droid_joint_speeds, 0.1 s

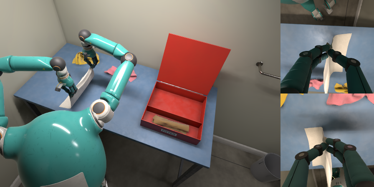R joints 119 74 -76 95 -73 100 -2, 511 -255 192, -2 -3 -100, -64 -77 3, 0, tips 0 -8 145, 12 4 147, -12 4 146. L joints 136 31 -73 106 -63 86 154, 309 -91 192, -2 -3 -100, 65 76 -4, 0, tips 0 9 145, 12 -2 147, -12 -4 146. Torso joints 416. Base. Camera -410 -204 1053, 55 -26 -79, -35 -94 7

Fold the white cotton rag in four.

[0.01, 0.03, 0.01, 0.03, 0.01, 0.01, 0.01, 1.00, 0.000, 0.000, 0.000, 0.000, 0.000, 0.000, 0.000, 0.000, 0.000, 0.01, -0.01, 0.01, 0.01, 0.01, 0.00, 0.02, 1.00, 0.000, 0.000, 0.000, 0.000, 0.000, 0.000, 0.000, 0.000, 0.000, 0.000, 0.000, 0.000, 0.00]
